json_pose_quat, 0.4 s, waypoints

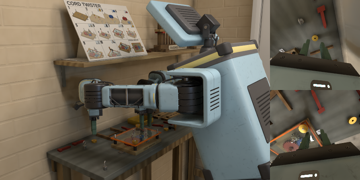R 452 -59 64, 1 0 -100, -26 -96 0, 36. L 609 163 65, 0 0 -100, 79 -61 0, 36. Base. Camera -363 1039 540, 61 -76 -21, -78 -63 -1
{"right": {"position": [0.452, -0.059, 0.064], "rotation": [0.001, 0.991, -0.133, 0.003], "gripper": 0.036}, "left": {"position": [0.609, 0.163, 0.065], "rotation": [0.000, -0.896, -0.443, -0.002], "gripper": 0.036}, "base": [0.000, 0.000, 0.000]}

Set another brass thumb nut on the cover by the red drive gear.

{"right": {"position": [0.486, -0.038, 0.065], "rotation": [0.000, 0.991, -0.133, 0.002]}, "left": {"position": [0.610, 0.164, 0.064]}}
